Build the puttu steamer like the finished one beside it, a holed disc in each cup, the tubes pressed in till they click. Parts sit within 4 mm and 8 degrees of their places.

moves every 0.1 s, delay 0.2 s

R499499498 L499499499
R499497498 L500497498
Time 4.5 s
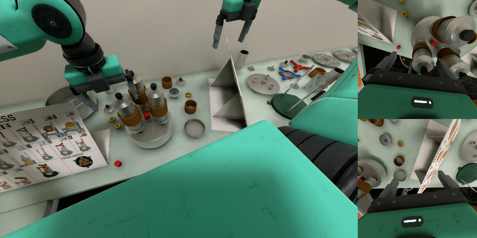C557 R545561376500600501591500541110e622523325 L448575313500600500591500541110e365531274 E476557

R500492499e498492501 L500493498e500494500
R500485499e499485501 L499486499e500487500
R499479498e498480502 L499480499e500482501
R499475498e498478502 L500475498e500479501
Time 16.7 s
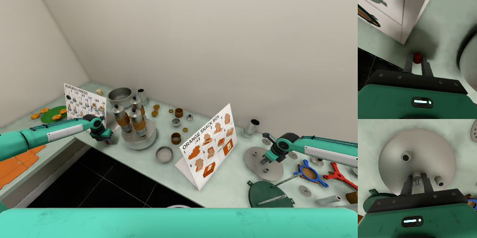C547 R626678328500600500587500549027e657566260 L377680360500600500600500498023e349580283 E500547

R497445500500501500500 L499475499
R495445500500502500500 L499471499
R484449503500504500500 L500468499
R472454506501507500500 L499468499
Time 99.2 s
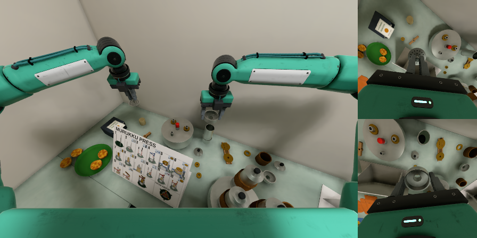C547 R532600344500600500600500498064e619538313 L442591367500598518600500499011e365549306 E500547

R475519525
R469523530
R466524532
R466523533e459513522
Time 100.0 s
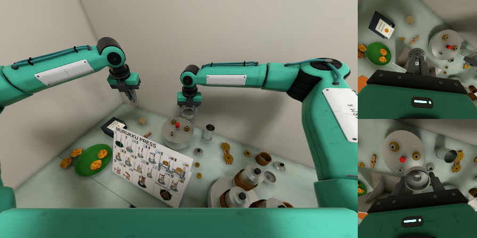C547 R508618368500600499600500498064e593547328 L442591366500598518600500499011e365549306 E500547

R469529531e454523510
R473531527e457525507
R478530521e462525504 Le502501502
R487524513e473518502
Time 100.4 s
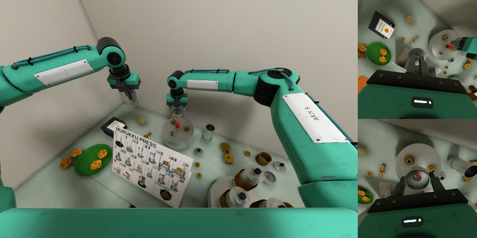C547 R493631382500600499600499498064e574556334 L442591366500598518600500499011e365549305 E500547

R495516505e485513501
R500508501
hold
hold
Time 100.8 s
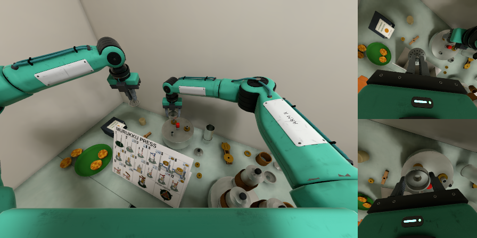C547 R488641387501600500600499498064e563563335 L442591366500598518600500499011e366549305 E500547

hold
hold
hold
R502498498
hold
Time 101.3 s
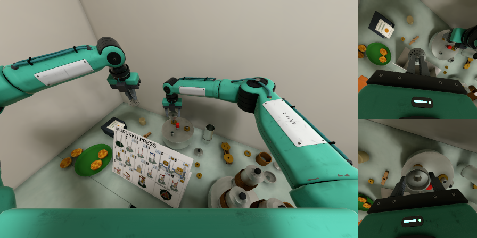C547 R488642387500600500600500498064e563564335 L442591366500598518600500499011e366549306 E500547

R502498499
hold
hold
hold
hold
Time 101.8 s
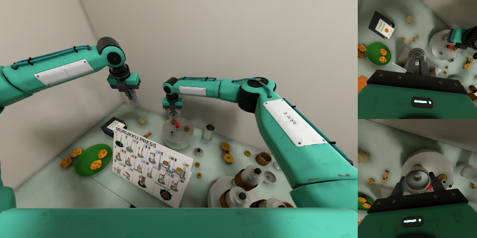C547 R488641387500600500600500498064e563564335 L442591366500598518600500499011e365549306 E500547

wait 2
R502505498
R502509497
R502508498
R501505499
R501504499
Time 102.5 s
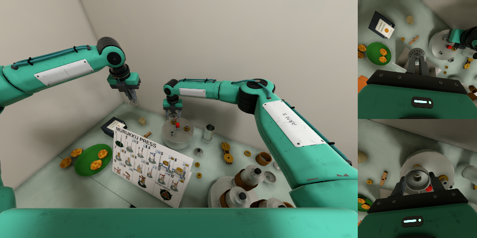C547 R489644387500600500600500498064e563565335 L442591366500598518600500499011e365549306 E500547

R501504498
R501504498
R501504499
hold
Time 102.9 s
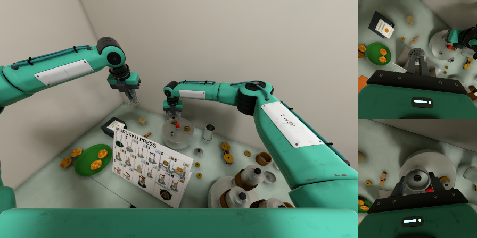C547 R489647387500600500600500498064e563567335 L442591366500598518600500499011e365549306 E500547

hold
hold
R501501498
R501504498
R501506499
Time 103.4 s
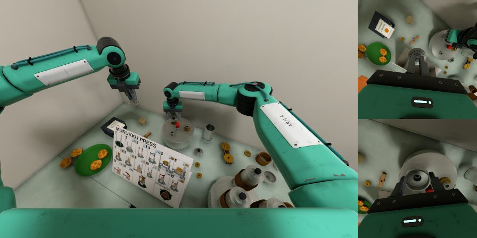C547 R489648387500600500600500498064e563568335 L442591366500598518600500499011e365549306 E500547

R501505499
R501502499
hold
hold
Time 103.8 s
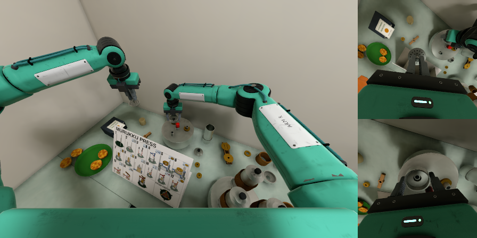C547 R489650387500600500600500498064e562569335 L442591366500598518600500499011e365549306 E500547

R501501499500500500513
hold
hold
hold
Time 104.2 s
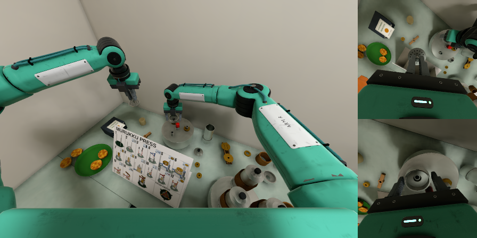C547 R489651387500600500600500498077e562570335 L442591366500598518600500499011e366549306 E500547

R501497498
R501492498
R501483499
R503469499500501500500e503483501
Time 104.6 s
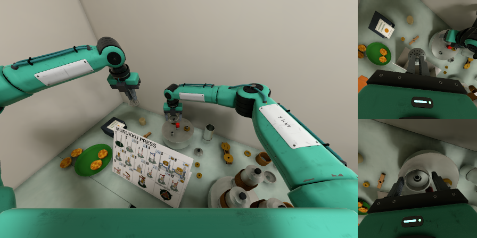C547 R489650387500600500600500498077e562570335 L442591366500598518600500499011e366549306 E500547

R507458497500502500496e508475501
R519458492500502500500e523475498
R533466486500502500500e536478496
R545480483500503500500
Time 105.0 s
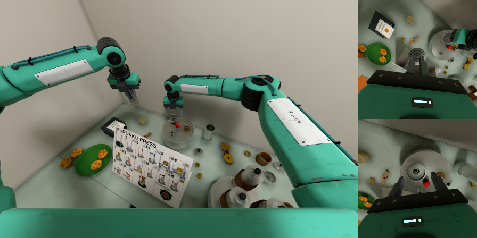C547 R491636386500600500600500496073e566562335 L442591366500598518600500499011e366549305 E500547

R551492481499503500495
R552503479499503500500
R551507479500503500500e548499484
R551509479500503500500e546501482
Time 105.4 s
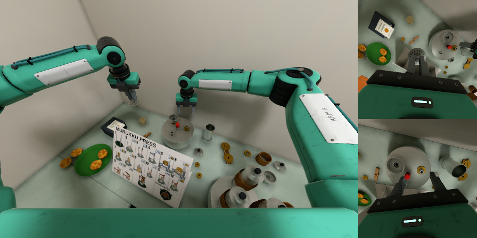C547 R510629379500600500600500492068e585554332 L442591366500598518600500499011e365549306 E500547

R551509480499503500495e543502480
R551511480499503500500
R550510480500503500497
R550510479500503500500
